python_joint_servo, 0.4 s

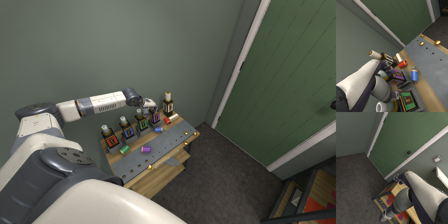R joints -2 142 -33 122 -32 7 163, 427 -455 392, 0 0 -100, 100 0 0, 96, tips 15 -12 123, 21 106 124, 4 106 125, -13 107 122, -28 104 102. L joints 26 75 -39 102 59 -46 9, 527 439 212, 3 16 -99, -96 28 2, 51, tips 15 -14 124, 24 -80 125, 6 -80 125, -10 -40 66, -21 -39 60. Torso joints 850. Base. Head 32 44. Camera 120 44 765, 61 38 -69, 53 -85 0
right.servo_j([-0.028, 2.473, -0.582, 2.133, -0.565, 0.118, 2.849])
right.gripper.move(0.096)
right.move_thumb(0.015, -0.012, 0.123)
right.move_index(0.021, 0.106, 0.124)
right.move_middle(0.004, 0.106, 0.125)
right.move_ring(-0.013, 0.107, 0.122)
right.move_little(-0.028, 0.104, 0.102)
left.servo_j([0.447, 1.312, -0.687, 1.787, 1.035, -0.802, 0.159])
left.gripper.move(0.051)
left.move_thumb(0.015, -0.014, 0.124)
left.move_index(0.024, -0.080, 0.125)
left.move_middle(0.006, -0.080, 0.125)
left.move_ring(-0.010, -0.040, 0.066)
left.move_little(-0.021, -0.039, 0.060)
torso.move(0.850)
base.move(0.000, 0.000, 0.000)
head.move(0.559, 0.768)

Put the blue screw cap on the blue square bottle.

left.servo_j([0.483, 0.944, -0.748, 1.714, 0.349, -1.184, 0.709])
left.move_middle(0.006, -0.080, 0.126)
